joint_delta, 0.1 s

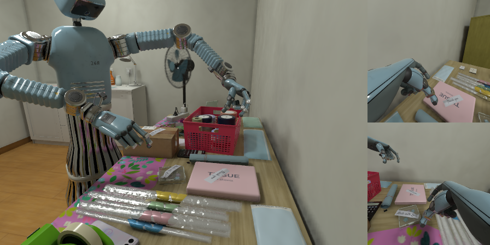R joints 67 47 -83 101 25 -24 94, 537 66 165, -20 47 -86, 90 43 2, 37, tips 17 46 128, 16 132 127, 7 69 82, -9 63 71, -20 61 63. L joints 86 82 -125 67 36 30 113, 619 432 241, 6 -57 -82, -100 -9 -1, 37, tips 16 -46 128, 16 -132 127, 6 -68 82, -9 -63 71, -21 -60 63. Torso joints 407. Camera 1232 -192 454, -81 52 -29, 54 84 -1

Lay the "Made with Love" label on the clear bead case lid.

R503539490521535541500501t500500500i500500500m500500500r500500499l501500500 L499500501500501499499501t500500500i500500500m500500500r500500500l501500500
